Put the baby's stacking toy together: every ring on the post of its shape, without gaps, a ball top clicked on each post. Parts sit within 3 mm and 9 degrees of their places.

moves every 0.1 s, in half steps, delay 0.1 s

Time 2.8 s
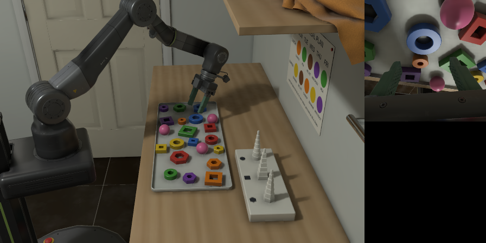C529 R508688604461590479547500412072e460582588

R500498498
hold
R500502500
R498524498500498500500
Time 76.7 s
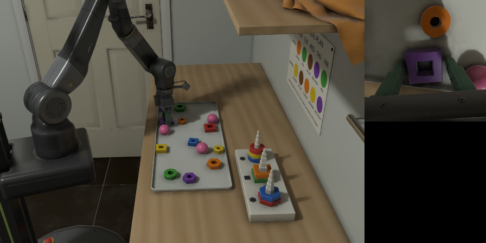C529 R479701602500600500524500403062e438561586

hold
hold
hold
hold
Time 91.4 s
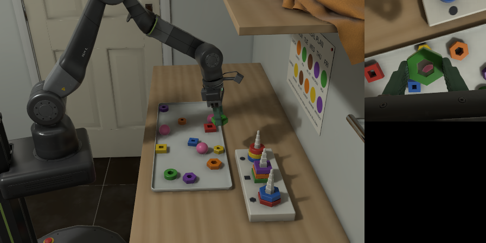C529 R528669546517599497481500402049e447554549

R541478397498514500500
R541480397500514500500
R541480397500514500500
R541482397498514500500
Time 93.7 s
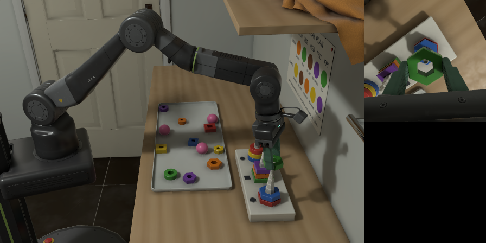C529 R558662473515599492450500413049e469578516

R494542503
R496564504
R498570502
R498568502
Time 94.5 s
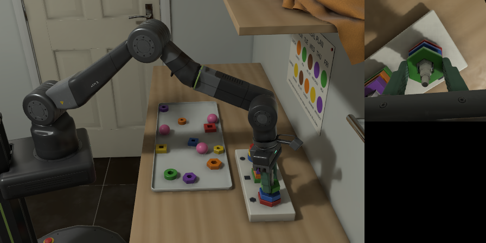C529 R558683473515599492450500413049e474585515

R498508502
hold
hold
hold
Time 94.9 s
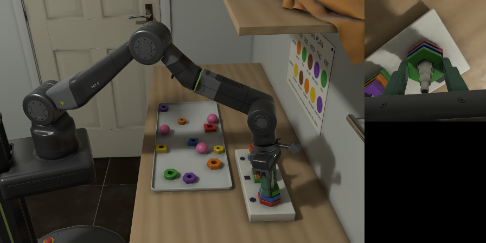C529 R558686473515599491450500413049e475586515

R498498502500500500516
hold
hold
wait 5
R496474504
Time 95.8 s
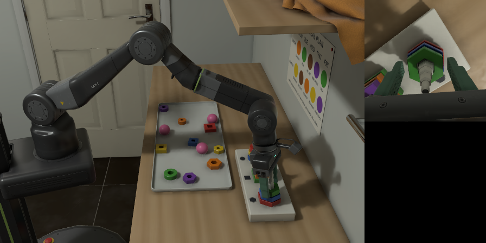C529 R558686473515599492450500413065e475586515

R491450509500498500500
R475434532500494500500
R459436559500488500500
R447448580500482500500
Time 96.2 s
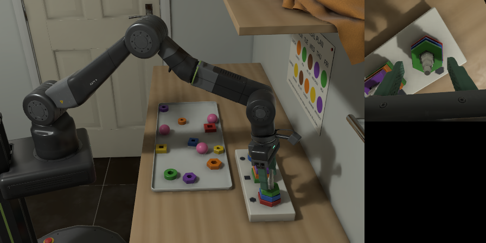C529 R556678476515599492452500412065e471580517

R440468587500478500492
R438486591500478500500
R436496591500476500500
R436508593500476500500
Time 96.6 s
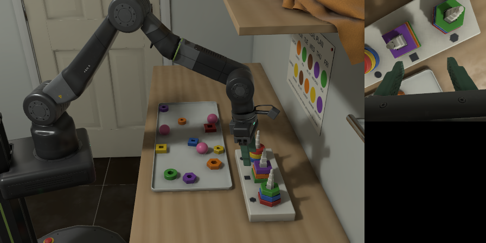C529 R544670494516598494466500406065e460565526

R436520591500476500500
R438534587500478500500
R443546581502478500500
R454556570502478502500
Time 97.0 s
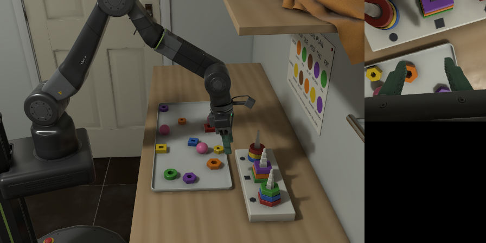C529 R531675513518598496483500402057e452557535

R463558553500480502500
R475548534500486500500
R484532519500492500500
R491516507500496500500
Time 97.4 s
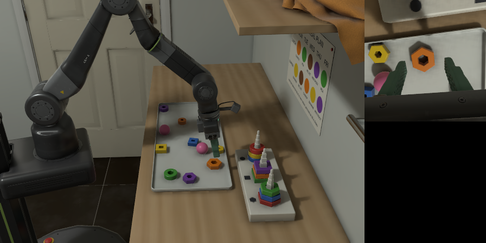C529 R523686525517598499497500400057e454559540

hold
hold
hold
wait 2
R500500500
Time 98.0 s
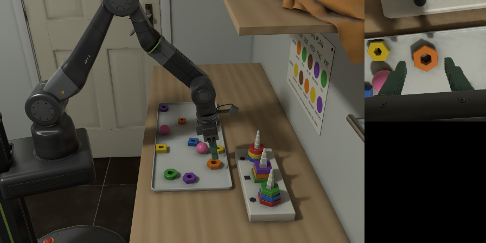C529 R522689526517599499498500400057e455559541

hold
hold
hold
R498524500
R498548500
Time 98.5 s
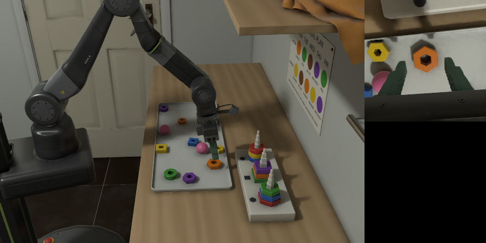C529 R523689526517599499498500400057e455560540

R498550500
R498536500
R498524500
R498516502
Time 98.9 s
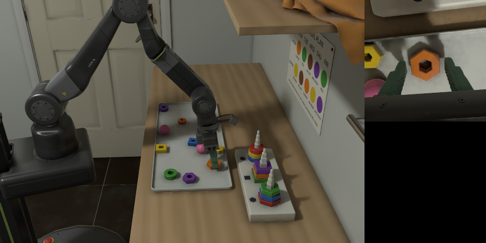C529 R523698525517599499498500400057e461565541

R498508502
hold
hold
R498498500500500500474
hold
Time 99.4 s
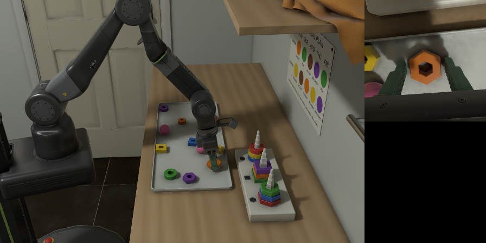C529 R523701526517599499498500400057e463566541

hold
hold
hold
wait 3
R500474500
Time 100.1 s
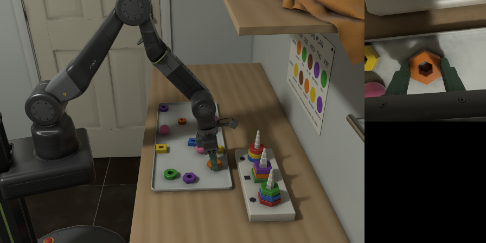C529 R523701525517599499498500400044e463566541

R503448494
R514426475500506498500
R530418454500512500500
R542420437500518500500
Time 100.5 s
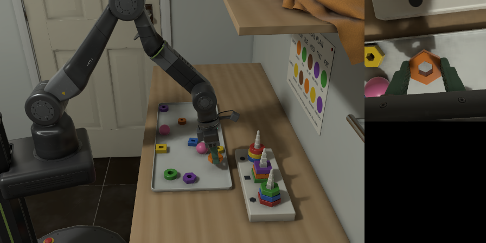C529 R524692523518598499497500400044e458562539

R547430428500522500500
R551438422500524500500
R553442420500524500500
R555448419500524500500
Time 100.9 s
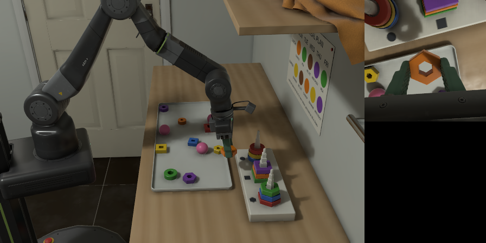C529 R534676508517599497482500402044e456560532

R556454417500524500500
R558458415498524500500
R556462415498522498500
R553472420500520498500
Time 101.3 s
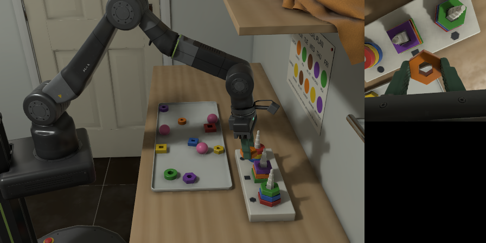C529 R547666490516599494464500407044e461566524

R547480428500520500500
R535492447498514500500
R521498468498508498500
R509498485500504498500
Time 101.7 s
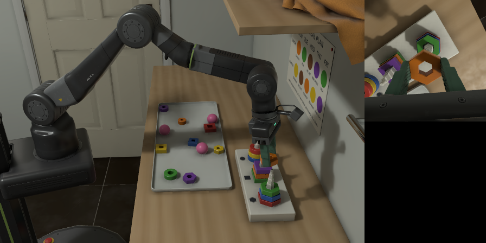C529 R557662475515599492452500412044e468576517

hold
hold
hold
hold
hold
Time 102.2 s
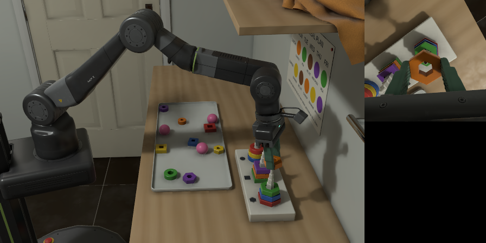C529 R559662472515599492450500413044e469578516

R496498504
hold
hold
hold
R498526502
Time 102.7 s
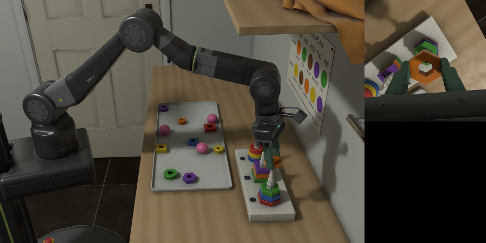C529 R558662473515599492450500413044e469577516

R498556502
R498574502
R498570500
R496554502
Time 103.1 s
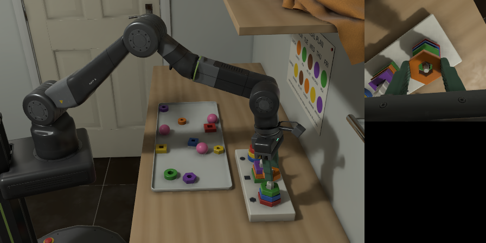C529 R559674473515599492450500413044e472581515

R498532502
R498516502
R498510502
R498504502
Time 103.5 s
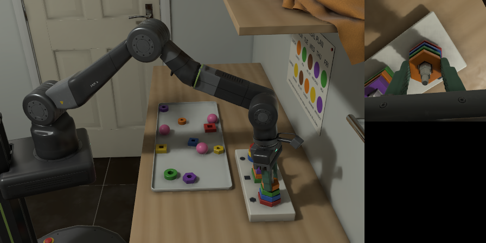C529 R559681473515599492450500413044e474584515

hold
hold
R498498502500500500516
hold
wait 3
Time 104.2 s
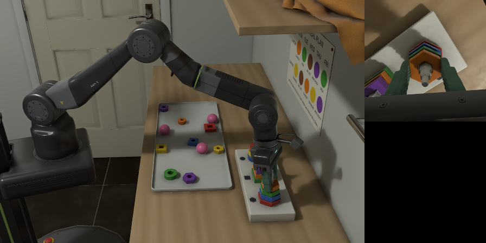C529 R559682473515599492450500413045e474585515

hold
hold
hold
R490480505
R479464512
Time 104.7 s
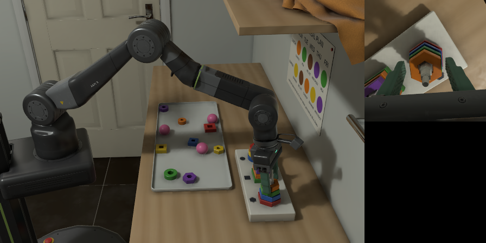C529 R558682473515599492450500413060e474585515

R449468528500498500500
R420486543502494502500
R405500552502492504500
R403508554501490506497
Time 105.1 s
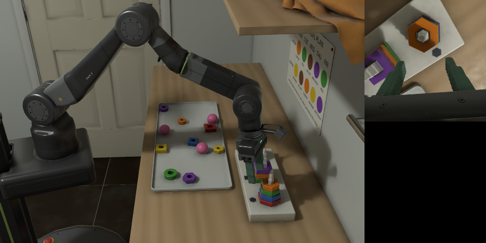C529 R546677479515599493453501412060e467574518

R403512554503490508500
R403512552503490508500
R403514552503488506500
R405516554503488506500
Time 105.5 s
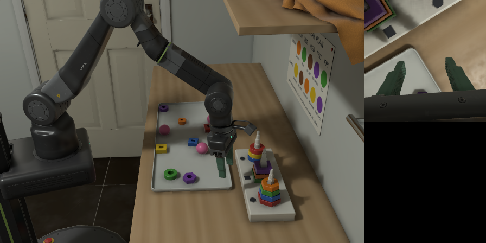C529 R526680491510599495460500409058e457562523

R405516552503490508500
R405516552503490508500
R405518552503488506500
R405520550501488506500
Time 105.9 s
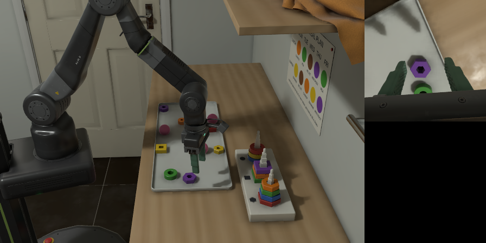C529 R505684502505600498468500405057e449555528

R412520546501490508500
R422516541501492506500
R443512529502494504500
R464508519502496504500
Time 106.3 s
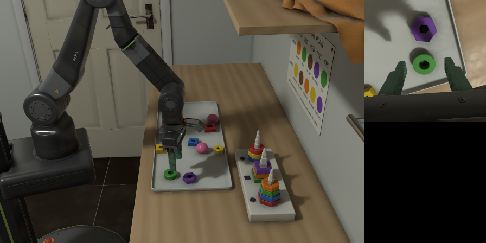C529 R488688511501600499474500403057e443551532

R481506510
hold
hold
R500498500
hold
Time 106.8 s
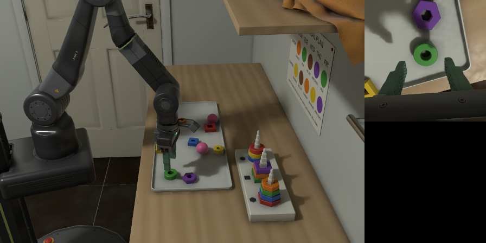C529 R485689513500600500475500403057e443551533

hold
hold
R498500500
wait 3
R498524500
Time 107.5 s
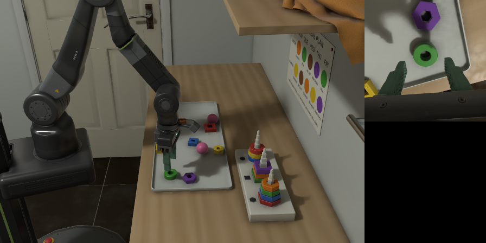C529 R485689513500600500475500403057e443551533

R498548500
R498550500
R498538500
R496526502
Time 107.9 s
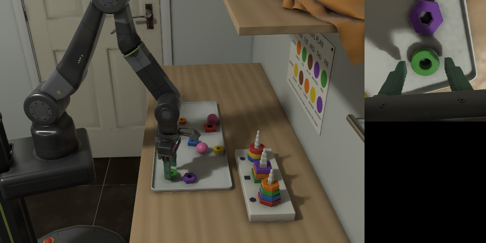C529 R485698513499600500475500403057e449555532

R498516502
hold
R498500500
R498498500500500498474
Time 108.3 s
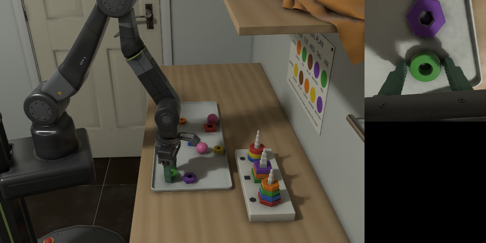C529 R485701513500600500475500403057e453558532

hold
hold
hold
hold
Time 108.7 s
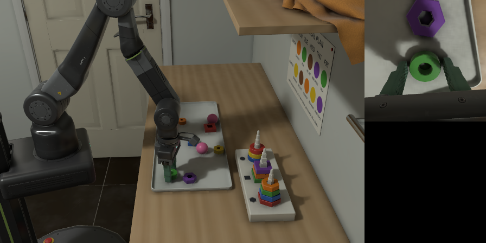C529 R485701513500600500475500403045e453558532

hold
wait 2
R502478502
R512456503
R539442508500498500500
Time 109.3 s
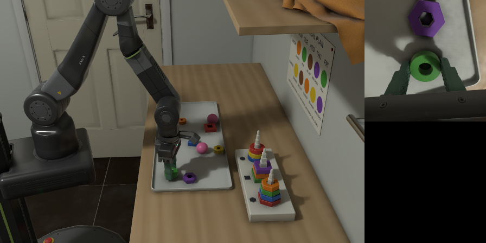C529 R485698513500600500475500403044e451557532

R567438514500496502500
R583438517500494502500
R587442516500494500500
R589446516500494498500
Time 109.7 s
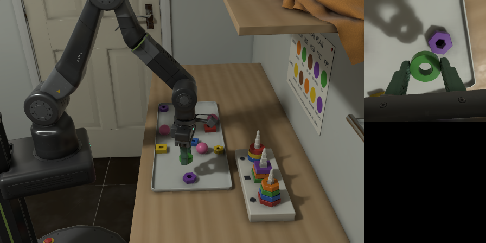C529 R500685515499600500479500402044e447553535

R591450516500494498500
R591452516500492500500
R591454516500492500500
R593454518500494498500
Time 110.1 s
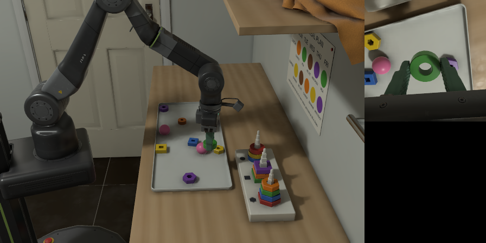C529 R520675519499600500484500401044e451556537

R595456518500494498500
R595460518500492500500
R595464516500492500500
R589472516500494498500
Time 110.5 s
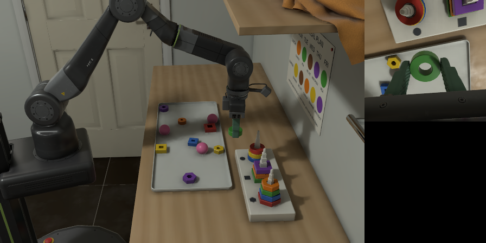C529 R541666522499600500489500401044e459563538

R579480515500494498500
R557490513
R536496507
R516498503
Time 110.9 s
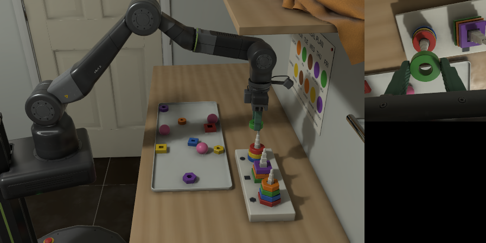C529 R557663525500600500492500400044e469574540

hold
R498500502500498500500
hold
hold
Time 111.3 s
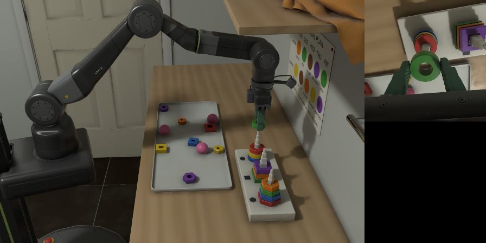C529 R558663525500600500493500400044e471576540

R498526500
R498556500
R498574500
R498570500
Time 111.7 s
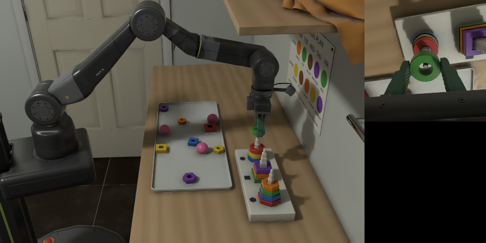C529 R558669525499600500493500400044e472578540

R496552502
R498532502
R498516502
R498510500
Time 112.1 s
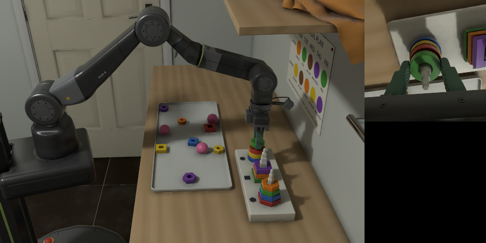C529 R558681525500600500493500400044e475582540

hold
hold
hold
R498498502500500500515
hold
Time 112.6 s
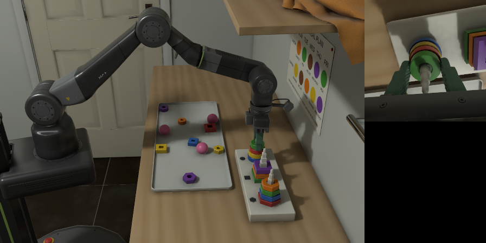C529 R558682525500600500493500400044e476583540

hold
hold
hold
hold
R496476502
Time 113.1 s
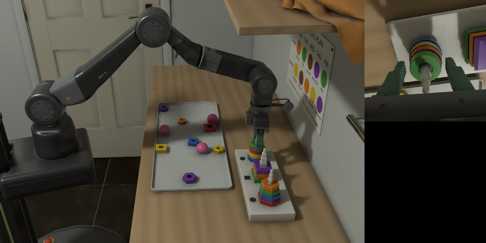C529 R558682525500600500493500400059e476583540

R493450505500504500500
R486428523500514498500
R474426544500524500500
R465444557500532500500
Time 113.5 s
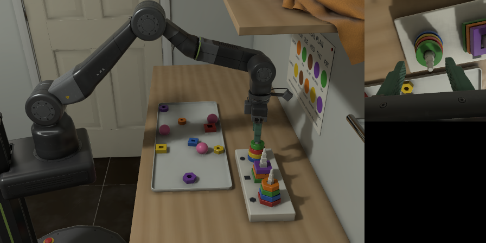C529 R556671528500600500486500401059e472578541

R462472561500536500494
R462492561500538500500
R464500561500538500500
R462506561500538500500
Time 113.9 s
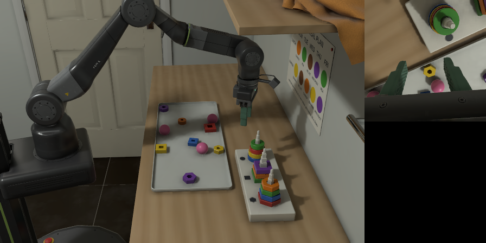C529 R549666541500600500460500408053e465569547

R462510561500538500500
R462516561500538500500
R465518559500538500500
R465520557502538500500
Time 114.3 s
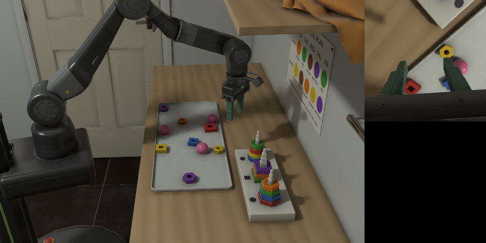C529 R542669553500600500438500421053e460565553

R465522557502538500500
R465526557500538500500
R467528555500538500500
R467530553500538500500
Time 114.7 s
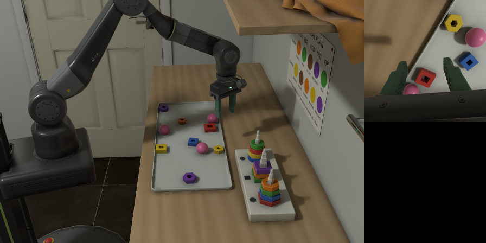C529 R534675567500600500417500445053e457564560

R467530553500538500500
R467534553502538500500
R467536551502538500500
R470536546500536500500
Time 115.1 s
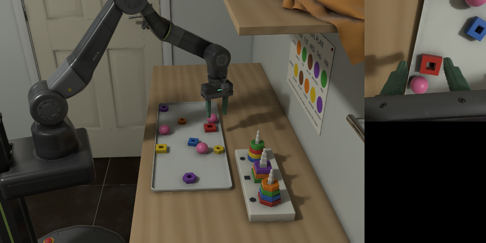C529 R527682578500600500404500471053e456565566

R475532538500530500500
R484524527500522500500
R489516515500514500500
R493508507
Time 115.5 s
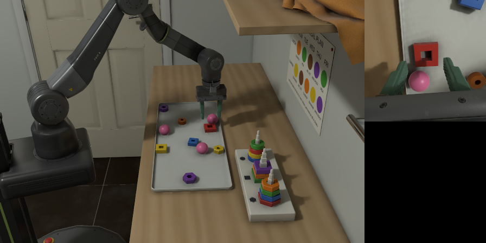C529 R523689586500600500400500491053e456567572

R496502502502502500500
hold
R500498498
R500502498
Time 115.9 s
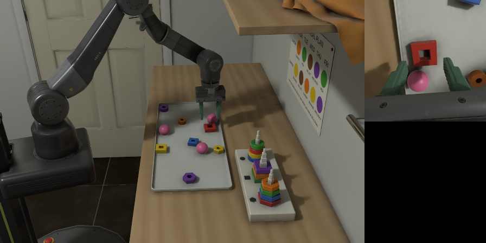C529 R522689587500600500400500493053e456568572

R498524500
R498546500500502500500
R498548500
R498538498
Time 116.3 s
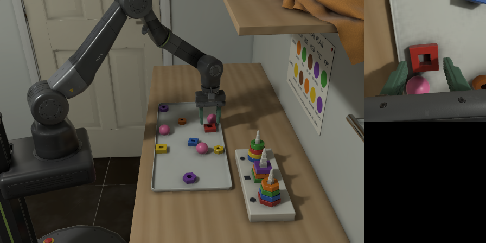C529 R523696587499600500400499494053e458570573

R498524498
R498516500
hold
hold
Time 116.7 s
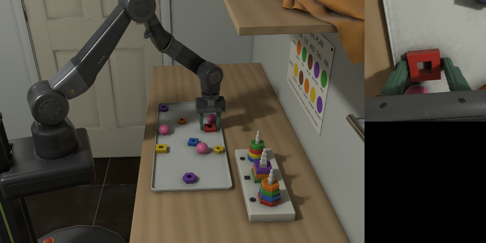C529 R522701587499600500400499494053e461574575

R500498498500500498477
hold
R498498500
R498498500
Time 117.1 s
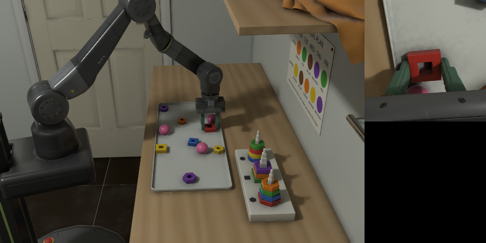C529 R523701586500600500400500494044e461574575

hold
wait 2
R498476498
R501450494
R506426478
